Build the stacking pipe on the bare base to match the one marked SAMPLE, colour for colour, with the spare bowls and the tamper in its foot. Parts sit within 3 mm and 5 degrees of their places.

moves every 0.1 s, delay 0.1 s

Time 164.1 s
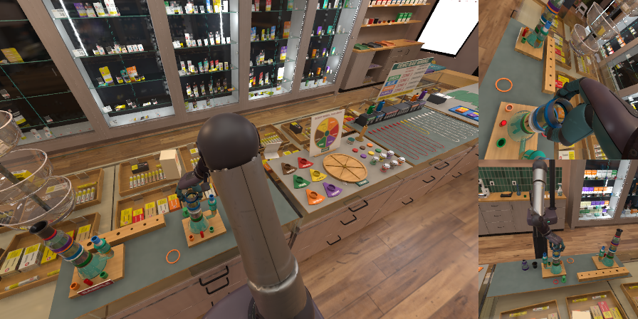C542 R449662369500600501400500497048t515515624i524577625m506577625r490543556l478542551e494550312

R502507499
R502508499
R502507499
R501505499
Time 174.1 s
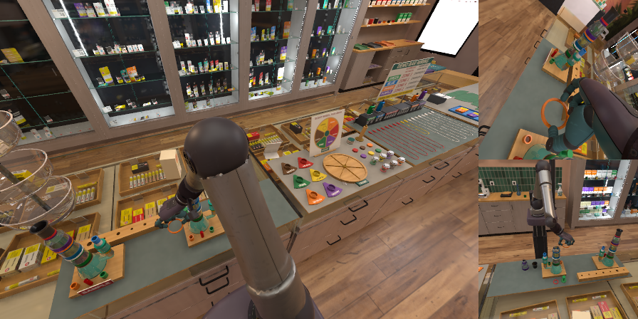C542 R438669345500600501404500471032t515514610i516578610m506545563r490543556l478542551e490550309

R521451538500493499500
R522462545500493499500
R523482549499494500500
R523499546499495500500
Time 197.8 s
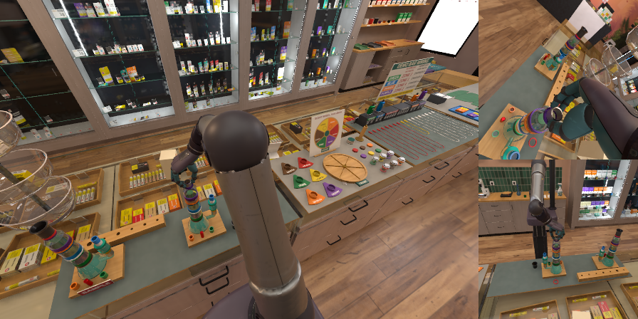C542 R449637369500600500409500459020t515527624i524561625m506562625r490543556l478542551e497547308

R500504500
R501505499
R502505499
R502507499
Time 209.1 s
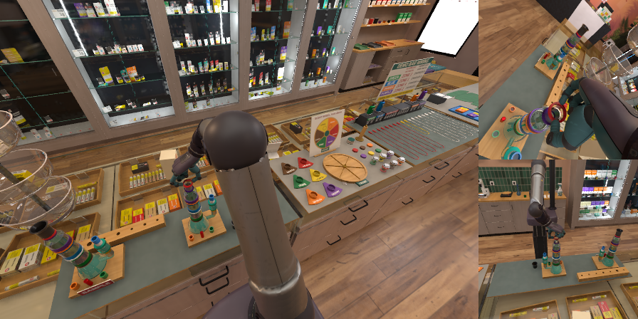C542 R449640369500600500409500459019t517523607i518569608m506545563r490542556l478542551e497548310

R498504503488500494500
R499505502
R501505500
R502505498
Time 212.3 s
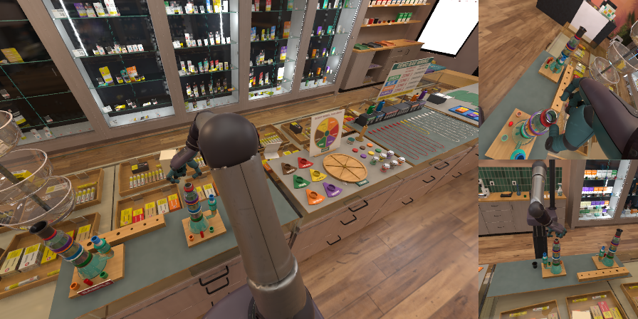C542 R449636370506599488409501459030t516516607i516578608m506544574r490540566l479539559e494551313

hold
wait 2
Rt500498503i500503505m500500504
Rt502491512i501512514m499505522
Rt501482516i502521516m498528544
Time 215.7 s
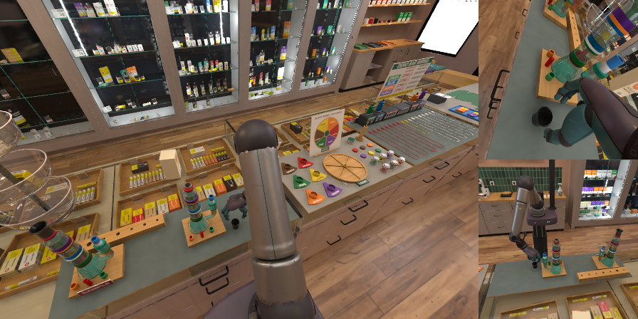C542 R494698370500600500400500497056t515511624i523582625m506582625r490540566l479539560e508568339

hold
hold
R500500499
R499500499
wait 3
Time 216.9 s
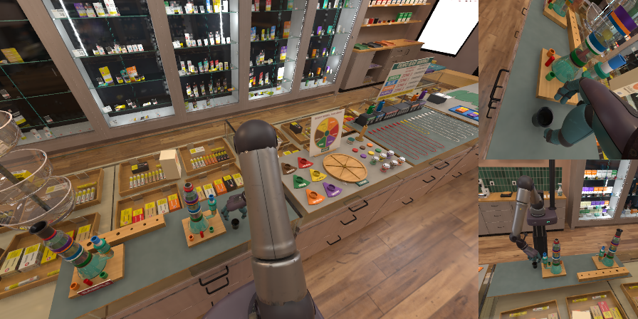C542 R493700370500600500400500497056t515511624i523582625m506582625r490540566l479539560e508569340

R501527499
R501526499t500505500i500495500m500495500
R501520499
R500513499i500495500m500495500
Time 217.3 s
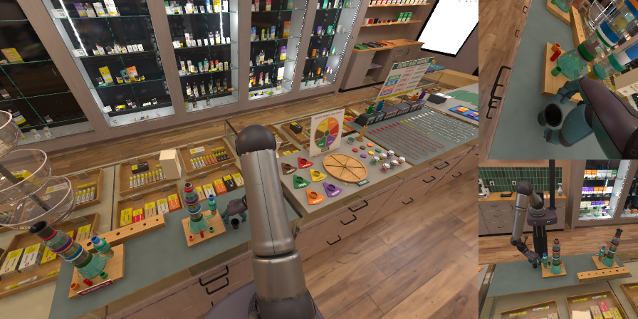C542 R493708370500600500400500497055t515512624i523582625m506582625r490540566l479539560e509575344

R500506499t500504500i500495500m500495500
Rt500504500i500495500m500495500
Ri500495500m500495500
Rt500504500i500495500m500495500
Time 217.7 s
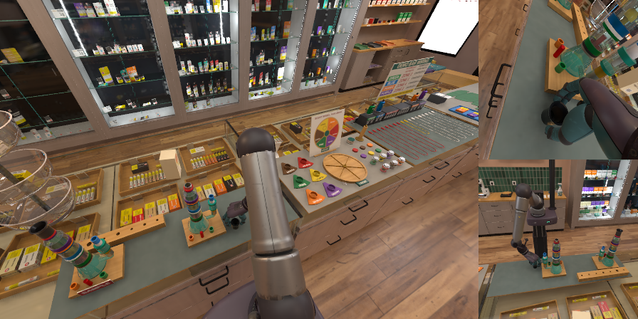C542 R493712370500600500400500497042t515517624i523575625m506575625r490540566l479539560e509578346

Rt499504500i500495500m500495500
Rt499504500i500495500m500495500
Rt500505500i500495500m500495500
Rt500501500i500495500m500495500
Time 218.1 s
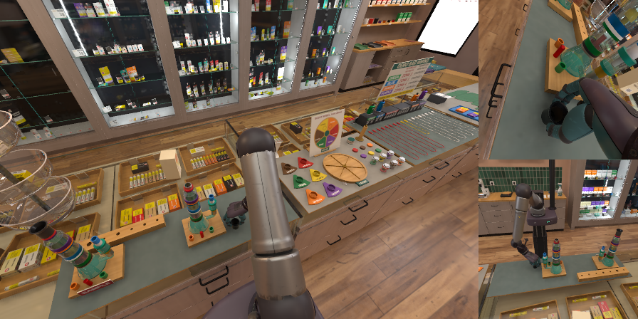C542 R493712370500600500400500497032t515522625i523569625m506569625r490540566l479539560e509578346

Rt500503500i500499500m500499500
R501500499t501507498i500498499m500498498r500500498l500500498
Rt501513497i500497499m500496498r500500497l501500497
Rt501513497i499495499m500495498
R501500499i499494499m500494498r500500497l501501497
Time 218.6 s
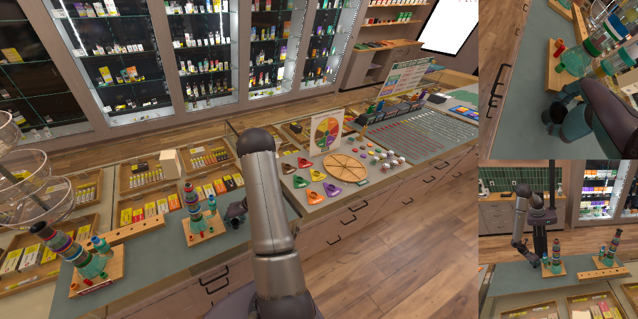C542 R493712370500600500400500497030t515523624i524567625m506568625r490540565l479539558e509578346

Rm500493498r500500497
Ri499494498l501500498
Rr500500497l500500498
hold
Rm500494498r500500497l500500498
hold
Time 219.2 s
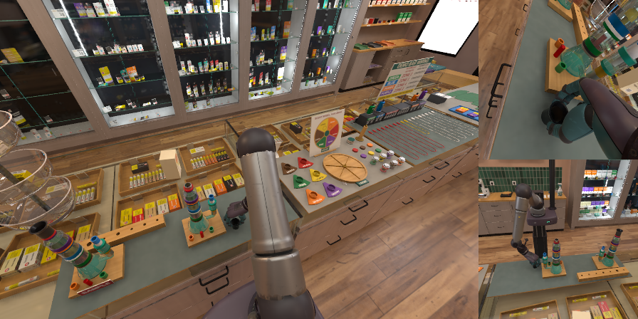C542 R493712370500600500400500497029t515523624i523567625m506567625r490540560l479540554e509578346

R501496499t500511498r500501498l500501498
R501488499
R500474498500499500500
R498460497r499501499l500501499e498469478
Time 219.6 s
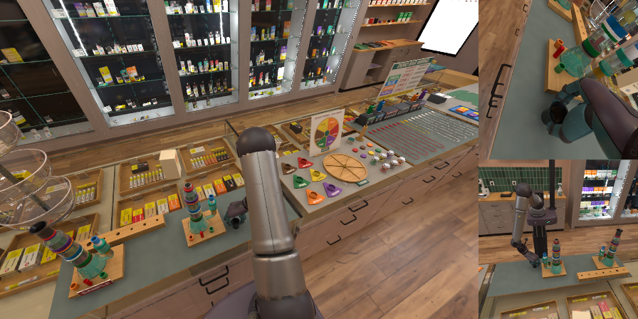C542 R494710370500600500400500497029t515523624i523567625m506567625r491541557l479541552e509577346

R496448494500498500500
R494440493500497500500
R492435491r500501499
R489433491499497500500
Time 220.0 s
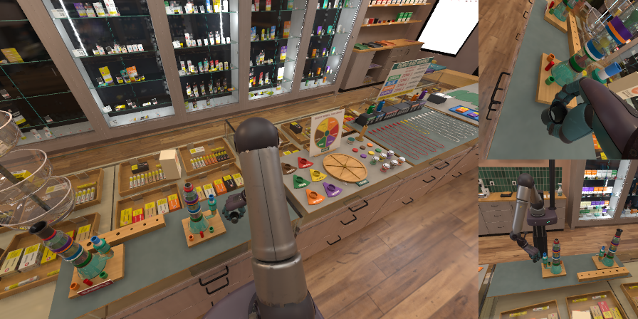C542 R492693368499600501400499494029t515523624i523567625m506567625r490541557l478541551e508566337

R487433491
R484433492499498500500
R481434492
R478435493
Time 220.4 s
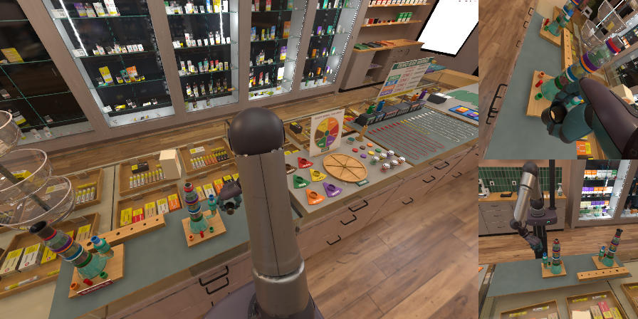C542 R487671366499600500400499492029t515523624i523567625m506567625r490542556l478541551e506552321

R474437495
R470439496
R466442498500501500500
R462444500
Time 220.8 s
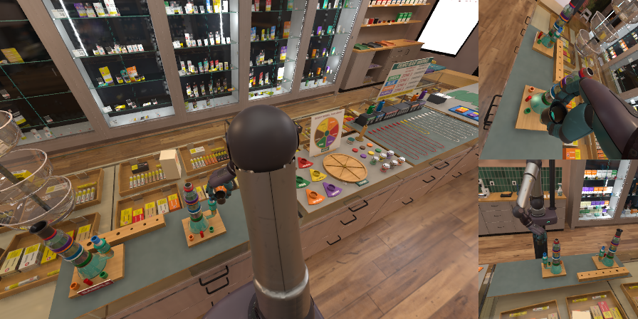C542 R478650365500600500400500492029t515523624i523567625m506567625r490542556l478541551e506543305

R457448502500502500500
R452452505500502500500
R449462508500503500500
R448475511500503500500
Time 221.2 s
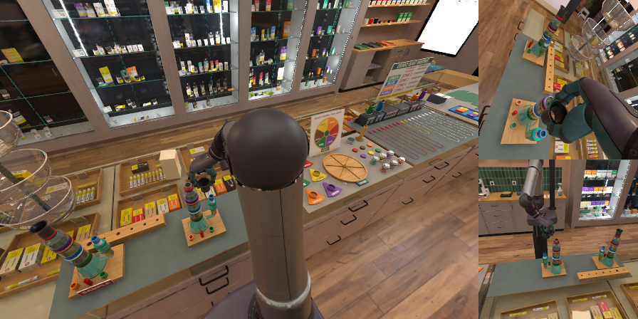C542 R464634366500600500400500494029t515523624i523567625m506567625r490542556l478541551e507540296

R456490511
R469503508500502500500
R484509504
hold
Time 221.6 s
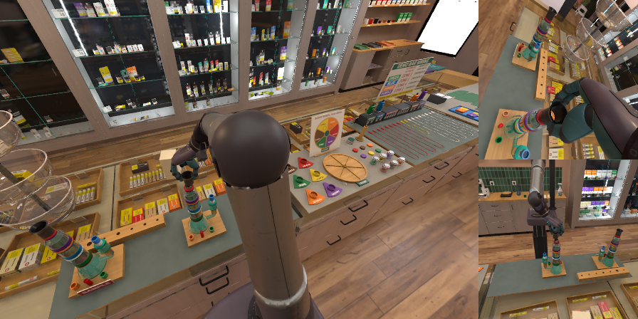C542 R450631369501600499400501496029t515523624i523567625m506567625r490542556l478541551e502541298

R500503500
hold
hold
hold
hold
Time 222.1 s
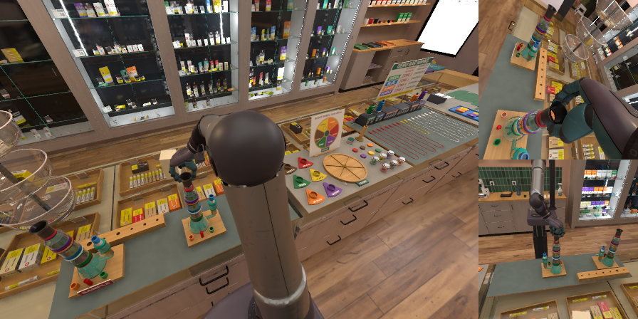C542 R449632369501600500400501497029t515523624i523567625m506567625r490542556l478541551e501542299

R502498500
hold
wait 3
R501501498500500501500
R501503497500500502500
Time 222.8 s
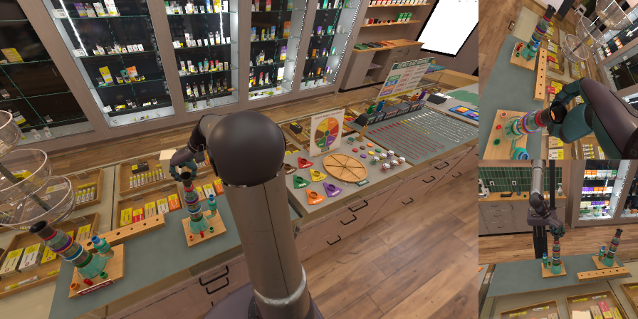C542 R449632370501600500400501497029t515523624i523567625m506567625r490542556l478541551e501542299

R501504497
R502505498
R502505499
R502506499
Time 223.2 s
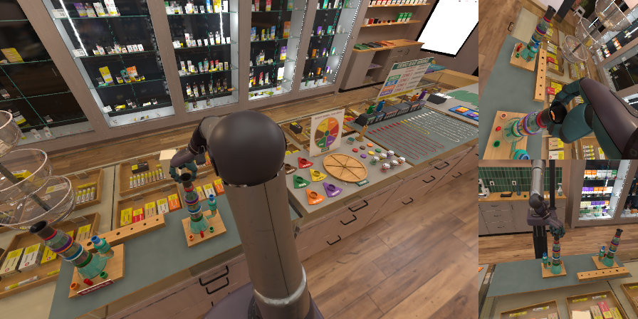C542 R449633369499600500400499497029t515523624i523567625m506567625r490542556l478541551e501542299

R502507499
R502508499
R502508499
R501506499
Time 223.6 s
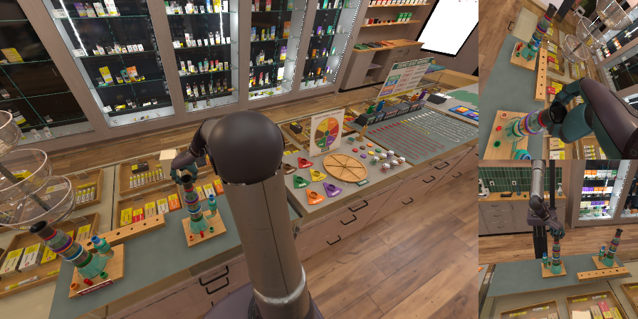C542 R449636369499600500400499497029t515523624i523567625m506567625r490542556l478541551e501542300

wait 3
Rt501506499i500497499m500497499
Rt501500500i500500501m500499500
Rt500498500i500502500m500502500
Rt500496500i500504500m500505500
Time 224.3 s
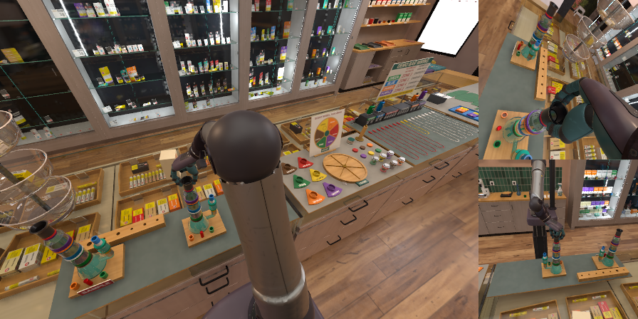C542 R449637369499600500400499497031t515522624i524568626m506567625r490542556l478541551e500543300

Rt500490500i500512500m500513500r500499502l500499501
Rt500489500i500513500m500513500r500497503l501497503
Rt500493500i500509500m500509500r500499506l500498505
Rt500498500r500499504l500499503
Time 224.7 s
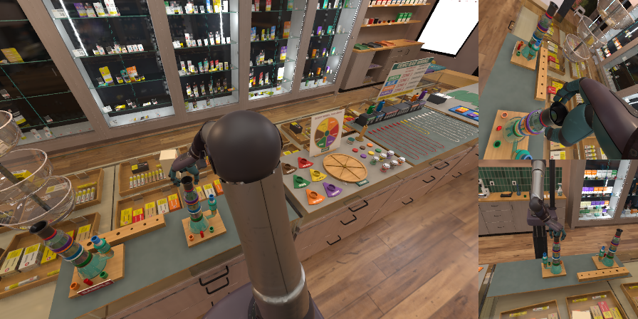C542 R449637369499600500400499497053t515512624i524579625m507580625r490540558l479539553e500543300

Ri500501500r500500503l500500502
Rr500500502l501500502
R502494499r500500502
R502485499r500500502
R504473498500501501500r500500502l500500502
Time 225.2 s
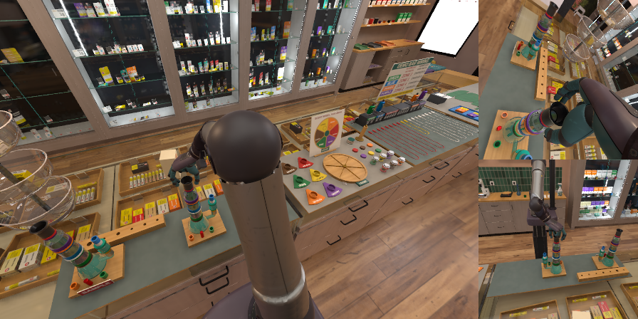C542 R449637369499600500400499497055t515512624i524581625m507582625r490540563l479539557e500543300

R508464497500504501500r500500502
R520465494500508500500l500500502
R537472489500513500500r500500501
R552486485500518500500
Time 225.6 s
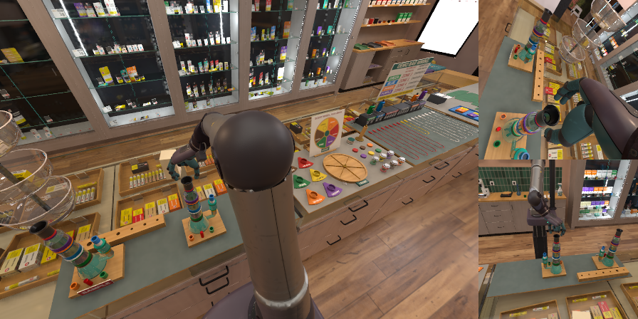C542 R451627368498600500400498501055t515512624i524581625m507582625r490540565l479539559e504540295

R560500483500521500500
R561511482500523499500
R559518483500524499500
R557521483500524499500
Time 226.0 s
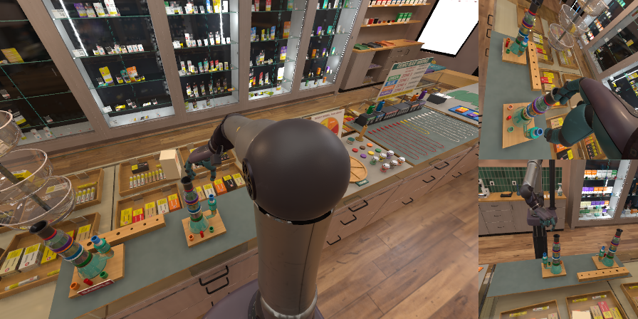C542 R468625364498600500403498523055t515512624i524581625m507582625r490540566l479539559e513536283

R557522482500524500500
R558521481500523499500
R558519480500522499500
R552515482499518499500
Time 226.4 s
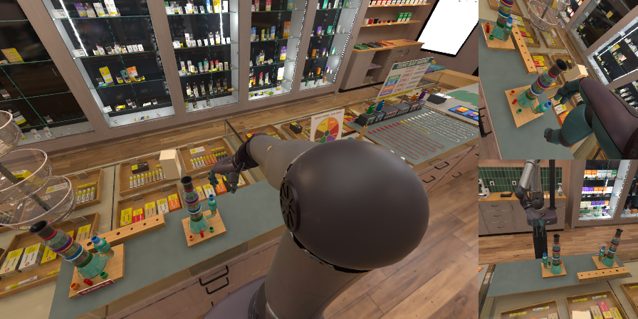C542 R487632358499600501413499549055t515512624i524581625m507582625r490540566l479539559e521535273

R542511485499514500500
R527506490
R515503495500504499500
hold
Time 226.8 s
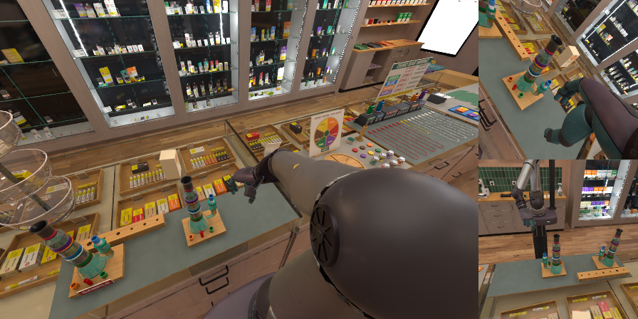C541 R502637353499600500423499563055t515512624i524581625m507582625r490540566l479539559e525536266

hold
hold
hold
hold
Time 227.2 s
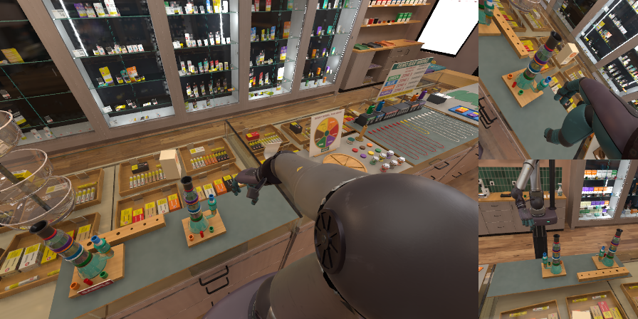C541 R503637353500600500423500564055t515512624i524581625m507582625r490540566l479539559e525536265

R500500500
hold
hold
hold
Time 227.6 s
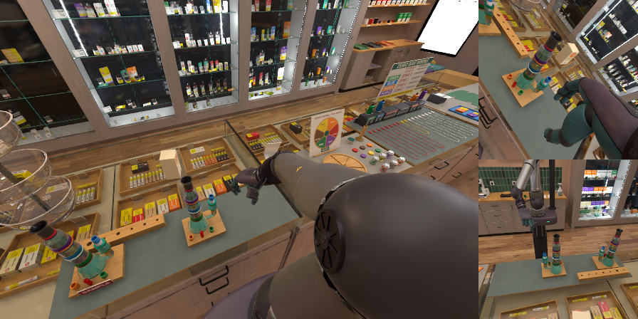C541 R503637353500600500423500564055t515512624i524581625m507582625r490540566l479539559e525536265

hold
hold
hold
hold
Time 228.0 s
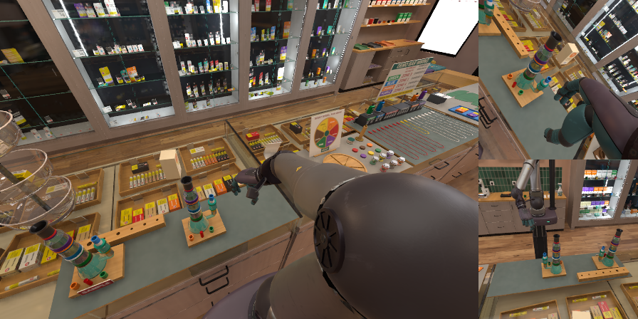C541 R503637353500600500423500564055t515512624i524581625m507582625r490540566l479539559e525536265

done
